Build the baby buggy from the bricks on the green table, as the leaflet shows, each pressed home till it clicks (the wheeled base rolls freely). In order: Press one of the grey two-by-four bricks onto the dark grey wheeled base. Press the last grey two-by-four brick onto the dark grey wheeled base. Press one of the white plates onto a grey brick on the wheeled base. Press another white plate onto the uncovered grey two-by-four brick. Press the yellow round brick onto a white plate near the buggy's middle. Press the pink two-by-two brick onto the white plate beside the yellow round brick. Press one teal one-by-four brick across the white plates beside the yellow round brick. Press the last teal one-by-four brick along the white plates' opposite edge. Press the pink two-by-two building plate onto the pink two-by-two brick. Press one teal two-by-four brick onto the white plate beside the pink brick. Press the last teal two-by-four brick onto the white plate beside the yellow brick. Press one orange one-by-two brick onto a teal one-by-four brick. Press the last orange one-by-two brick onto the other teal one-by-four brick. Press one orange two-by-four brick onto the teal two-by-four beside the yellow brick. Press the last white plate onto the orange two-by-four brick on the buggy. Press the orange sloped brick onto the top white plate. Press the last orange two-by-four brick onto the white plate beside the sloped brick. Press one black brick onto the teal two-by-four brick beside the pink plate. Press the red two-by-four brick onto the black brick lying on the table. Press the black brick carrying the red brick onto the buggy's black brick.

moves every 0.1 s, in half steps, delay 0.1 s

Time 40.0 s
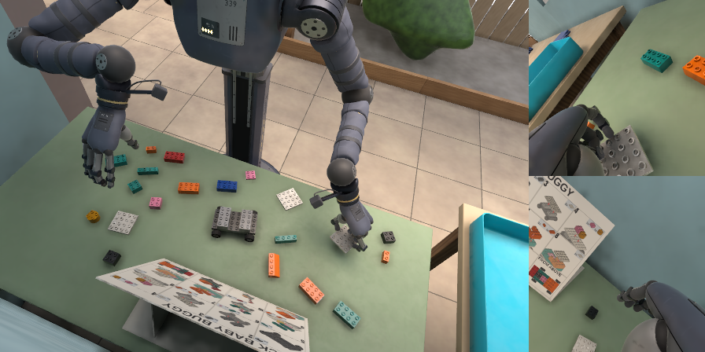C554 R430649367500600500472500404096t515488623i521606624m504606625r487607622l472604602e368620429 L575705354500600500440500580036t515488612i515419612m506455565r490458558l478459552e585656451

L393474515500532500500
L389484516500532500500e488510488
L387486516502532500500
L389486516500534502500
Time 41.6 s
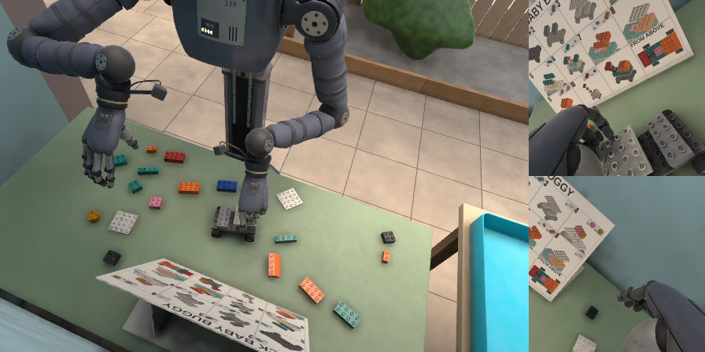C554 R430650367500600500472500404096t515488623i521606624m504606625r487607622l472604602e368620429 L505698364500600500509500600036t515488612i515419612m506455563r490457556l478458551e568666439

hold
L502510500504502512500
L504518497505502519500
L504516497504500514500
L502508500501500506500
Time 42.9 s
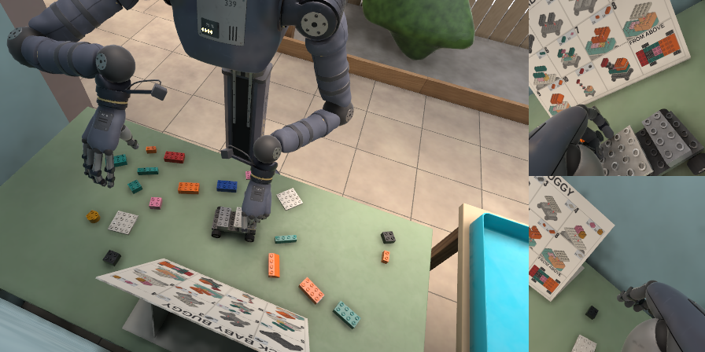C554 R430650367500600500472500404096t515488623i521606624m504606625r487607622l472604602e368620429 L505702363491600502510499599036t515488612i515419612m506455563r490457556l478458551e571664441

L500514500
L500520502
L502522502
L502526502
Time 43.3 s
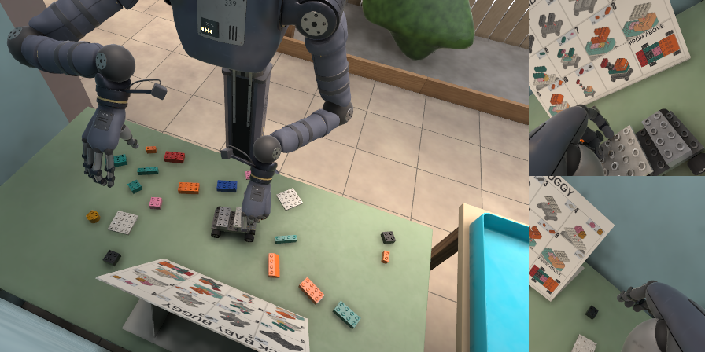C554 R430649368500600500472500404096t515488623i521606624m504606625r487607622l472604602e368620429 L504702363490600502510499599036t515488611i515419612m506455563r490457556l478458551e571664441

L502530502
L502534502
L502536502
L504540501t500488499i501510499l500501501
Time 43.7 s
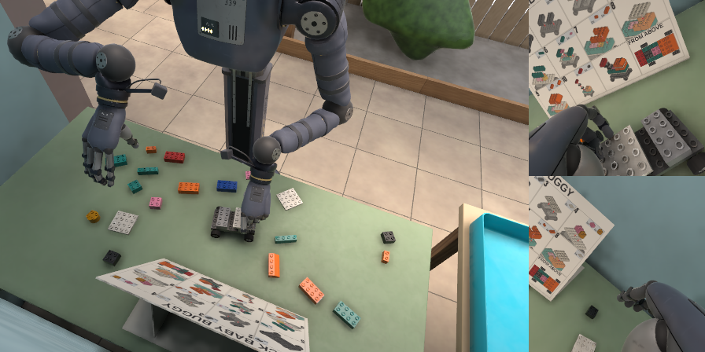C554 R430649368500600500472500404096t515488623i521606624m504606625r487607622l472604602e368620429 L504703363490599501510500599036t516489610i515419611m506455563r490457556l478458551e571664442

L506542501t500492500i501507500m500500501r500500501
L506542501t500494501i501505501m500500503r500501503l501501503
hold
Lm500501504r500501503l501501503
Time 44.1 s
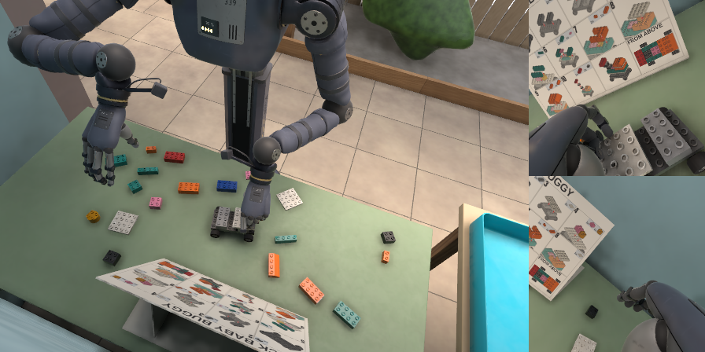C554 R430649368500600500472500404096t515488623i521606624m504606625r487607622l472604602e368620429 L504704364490599501510500599037t516489609i515418610m506455564r490457556l478459551e571664442

hold
hold
Lm500500501r500500501l500500501
Ri499500500m500493500r500499500
Ri497500500m500467494r500480501l501492504
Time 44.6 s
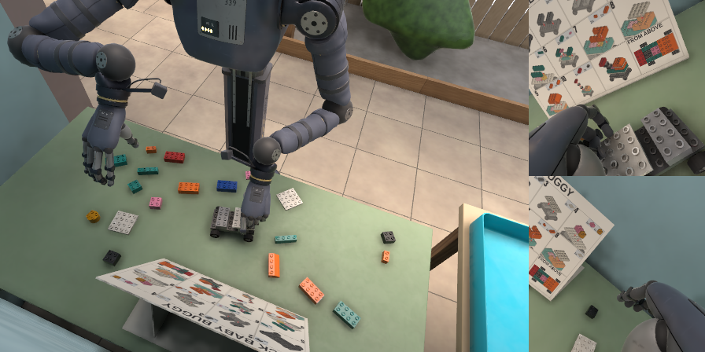C554 R430649368500600500472500404096t515488623i521606624m504606625r487607622l472604602e368620429 L504704363490599500510501599036t517489610i516418609m506456568r490458560l479460555e571665442

Ri495500500m501444473r501448487l503463506
Ri495500500m502448456r502437457l507439486
Rm501470460r502456447l507444457
Rr502484459l505472452
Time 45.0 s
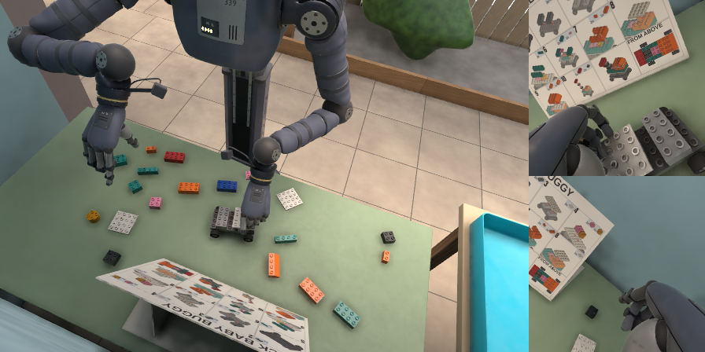C554 R430649368500600500472500404080t515488623i517605624m505561611r488570618l473581609e368620429 L504704363490599501510501599036t517489610i516418609m506456569r490458561l478460555e571665442

Rr501498486l501496470
Rm501500494r500500498l500501493
Rr500500498l500500498
Rr500501496l500500498
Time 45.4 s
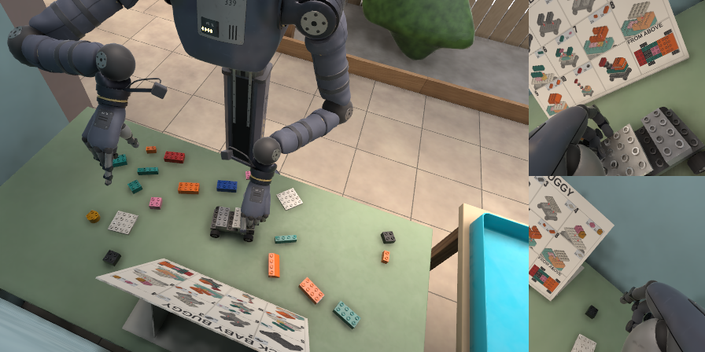C554 R430649368500600500472500404072t515488623i515605624m506544578r490540570l479539561e368620429 L504704363490599501510501599036t517489610i516418609m506456569r490458561l478460555e571665442

Rl500500498
R501506492t500503501i500492502 L504536501t499495501i500504501
R494524491t500511501i500484501 L504520501t500498501i500502501e504498497
R486548490500498500500t500511501i500488501 L504500501t500501501i500500501
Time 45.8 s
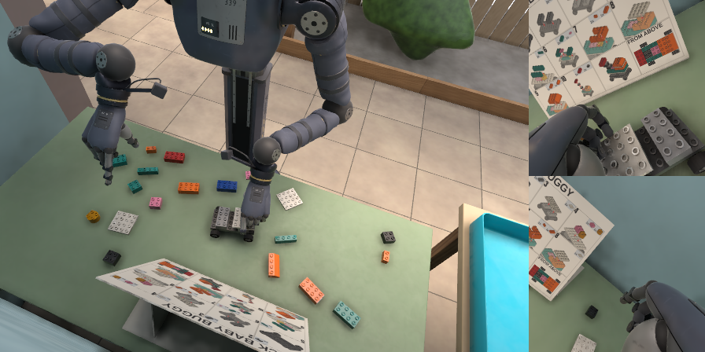C554 R430649368500600500472500404071t515488623i515604624m507544574r490540566l479539560e368620429 L504704363490599501510501599036t517489610i516418609m506456569r490458561l478460555e571665442

R478572489t500512500i500495500 L504496499t499502502i500498503
R474586492500498500500t500504500i500496500 L502496500t499505505i500497506
R471592494500496500500t500515501i500483499m500500498r500500498l500501498 L500488502t499506507i500497507
R471594494t500505500i500497500m499500500r500499500l500501500e493518535 L500482502t500507511i500494512m500500502r500500502l500500502
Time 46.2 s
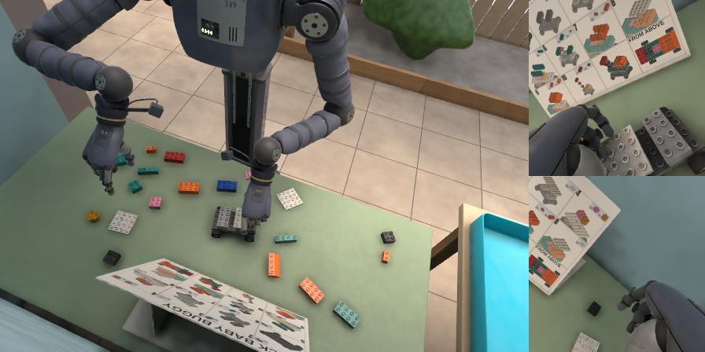C554 R427661366500600500473500404052t515501624i515592625m507544574r490540566l479539560e366625436 L505703363491600503510498599038t516490611i516417611m506456569r490458561l478460555e572664441

R472596492498496500500t500501499i500503499e497518531 L502476498t502504509m500500504
R472596490t500495499i500509500m500500501r500500501l500500501e502520526 L504470497t501500506i499497506m500500504
R470596493500498500500 L509454494500502498500t499498502m500500503r500500502l500500502
R473592494500498500500 L515440492500504498500t498499501m500500502
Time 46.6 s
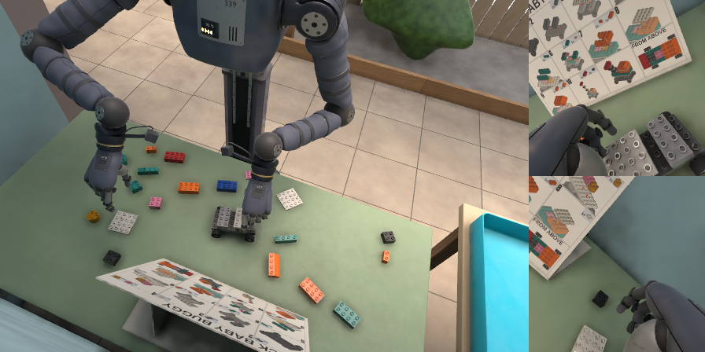C554 R420684364500600500476500403046t515505624i515588625m506544574r490540566l479540560e366629443 L505698363491600502510499599049t517497623i516410624m506456572r490458563l478460557e572664440

R477578494498498500500 L528424483500506498500r500500502
R483560495498498500500 L541412475499508496500r500501501l501501501
R491534497 L550406468499508496500r500501501
L554406467499508496500r500501501
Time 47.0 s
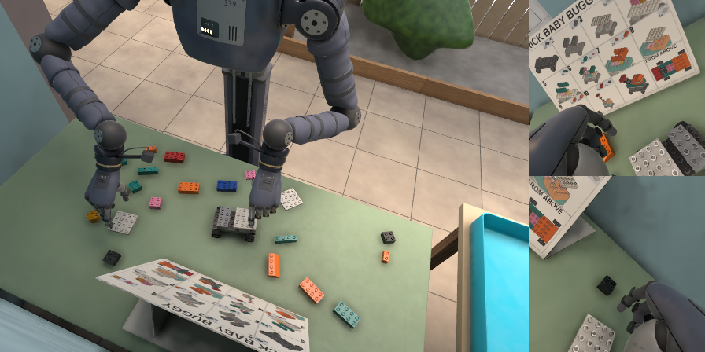C554 R415700363500600500478500402048t515504624i515590625m506544574r490540566l478540560e367633446 L511682360493600502514499599048t515496624i515410625m506456574r490459565l478460559e576662432

L554406467499508496500
L554406467499508496500
L554406467499508496500
L556408467499506496500
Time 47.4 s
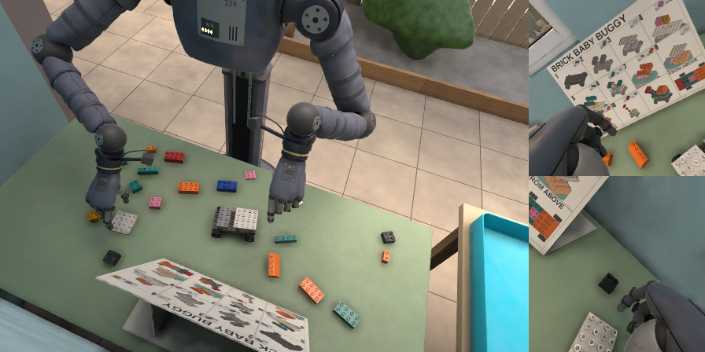C554 R415702363500600500478500402048t515504624i515590625m506544574r490540566l478540560e368634446 L523662353496600501520499598048t515496624i515410625m506456574r490460566l479461559e583656420

L555408465499506496500e531450438
L553410465497508496500e552428443
L546422472497508496500e566414459
L535440480e553428473
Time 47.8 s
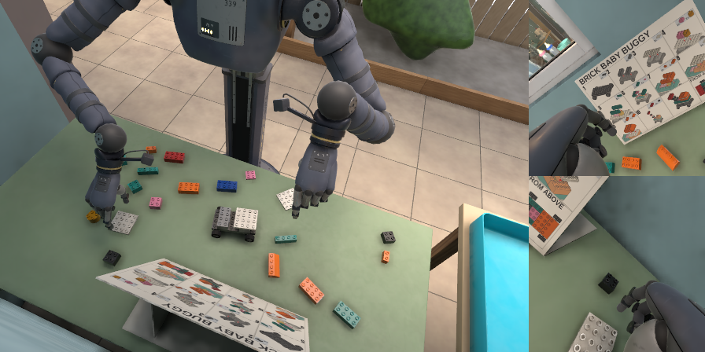C554 R415702363500600500478500402048t515504624i515590625m506544574r490540566l478540560e368634446 L533644346498600501524500597048t515496624i515410625m506456574r490460566l479461559e591644407

L519468489500502500500e524462488
L505490495e506490497
hold
hold
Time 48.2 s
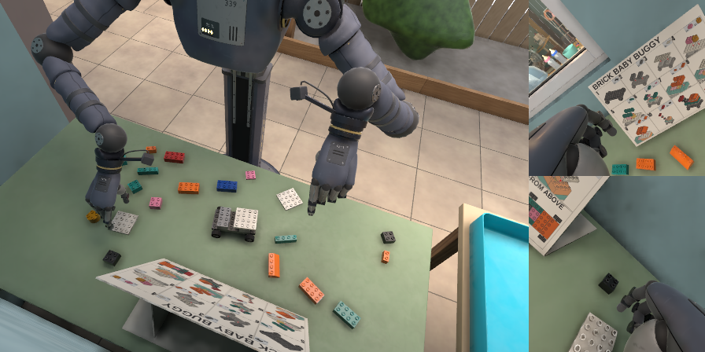C554 R415702363500600500478500402048t515504624i515590625m506544574r490540566l478540560e368634446 L539633343500600500528500596048t515496624i515410625m506456574r490460566l479461559e598634403

hold
L500500502
R500508500
R500524498
R500536498
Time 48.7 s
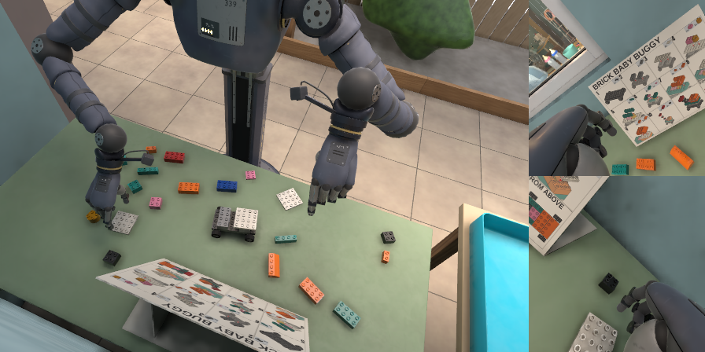C554 R415702363500600500478500402048t515504624i515590625m506544574r490540566l478540560e368634446 L539633343500600500528500596048t515496624i515410625m506456574r490460566l479461559e598635403

R498540498
R498538500e508508497
R500530500500498500500
R500522500
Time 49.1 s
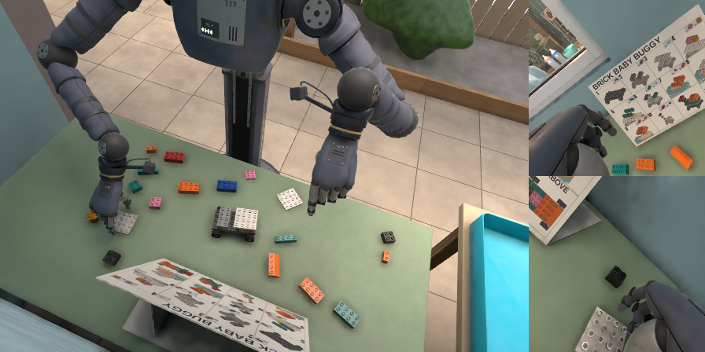C554 R414710362500600500478500402048t515504624i515590625m506544574r490540566l478540560e370637446 L539634343500600500528500596048t515496624i515410625m506456574r490460566l479461559e598635403

R500516500
R500510500
Rt499500500
hold
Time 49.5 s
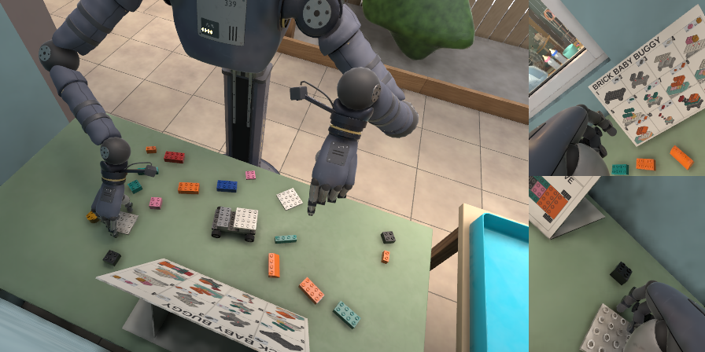C554 R415714362500600500479500402049t515503624i515590625m506544574r490540566l478540560e371638445 L539633343500600500528500596048t515496624i515410625m506456574r490460566l479461559e598634403

hold
R498506500t500503496i500495492
R498510502t500505493
R498510502t500506493i500496492
R500510500t500506493i500497492
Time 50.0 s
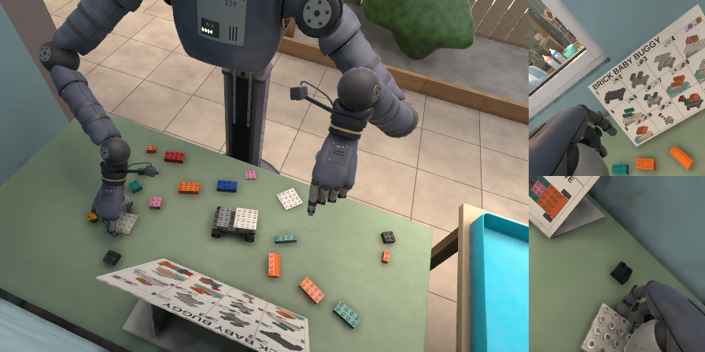C554 R415714362500600500479500402045t515505621i515584619m506544574r490540566l478540560e371638445 L539634343500600500528500596048t515496624i515410625m506456574r490460566l479461559e598635403

R500506500t501506491i501496493
R500506500t501506493i501495493
Rt500505500i500496502m500500499r500500499
Rm500500498r500500498l501500498
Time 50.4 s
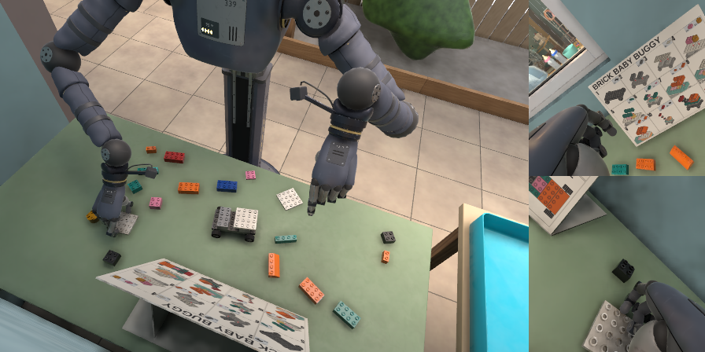C554 R414716362500600500479500402036t516512611i516582611m506544574r490540566l478540560e372639446 L539634343500600500528500596048t515496624i515410625m506456574r490460566l479461559e598635403

Rm500500497r500500497
Rt501505499i501495498m500500497r500500497l500500497
Rt501506498i501494497m500500497
Rt501507498i501493497m500500497r500501498l500500498
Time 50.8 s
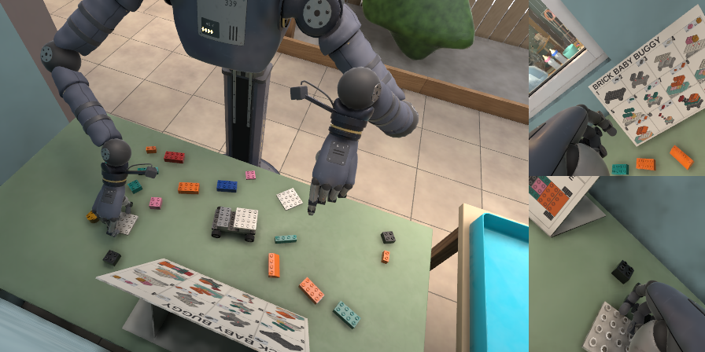C554 R415715362500600500479500402035t515512613i515581614m506544571r490540563l479540558e372638445 L539633343500600500527500596048t515496624i515410625m506456574r490460566l479461559e598635403

hold
Rt500509499i501492498m500500498r500501498l500501498
hold
Rt500510499i501490498m500500498r500501497l500501498
Rt500511499i501489498m500500498
